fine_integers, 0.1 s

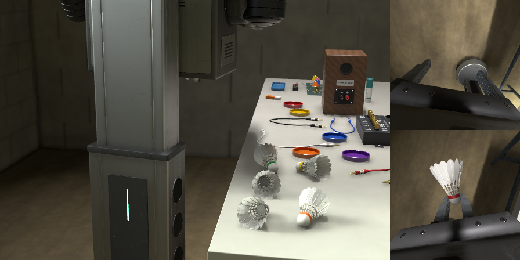R 665 134 936, 35 28 -89, 63 -78 0, 25. L 485 407 984, 0 0 -100, 0 -100 0, 110. Base. Camera -1285 -578 1284, 91 33 -26, 34 -94 0
66532,13419,93573,-27547,-9683,-6495,2523,48549,40734,98402,31412,-6,-27,11000,0,0,0

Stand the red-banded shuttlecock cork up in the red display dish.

66442,13475,93642,-27542,-9689,-6517,2277,48472,40768,98433,31415,-2,-3,11000,1559,40,561
